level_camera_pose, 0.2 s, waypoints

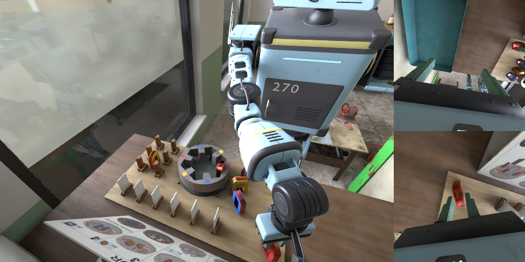R 173 527 184, 0 100 1, -99 0 -13, 28. L 556 246 102, 0 100 0, -92 0 39, 110. Base. Camera 1474, -3 63 78, 100 5 0
R543632296500600501401500487028 L639561275500600500408500539110 B500500500

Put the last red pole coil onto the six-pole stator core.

R544633296499600500401499487028
